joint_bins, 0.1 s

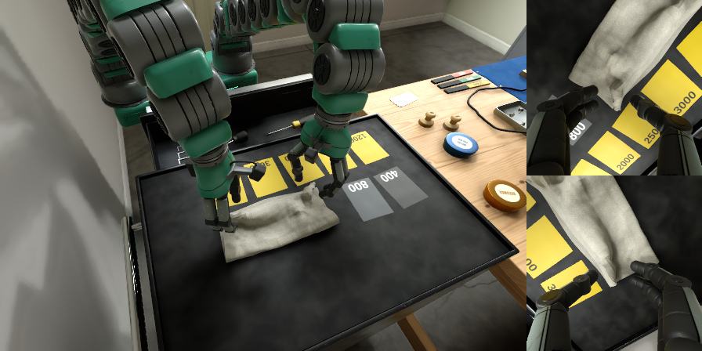R joints 1 17 -2 7 9 31 44, 787 -137 1019, 12 11 -99, 76 -65 2, 44, tips 0 -31 146, 12 30 147, -12 30 147. L joints -14 22 2 -1 6 37 37, 808 39 1018, 9 -14 -99, -90 -44 -2, 44, tips 0 31 145, 12 -30 146, -12 -30 146. Camera 1060 -236 1474, -54 33 -77, 50 87 2

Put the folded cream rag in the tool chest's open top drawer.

128 128 128 128 128 128 127 90 128 128 128 128 128 128 128 128 128 128 128 128 128 128 128 127 91 128 128 128 128 128 128 128 128 128
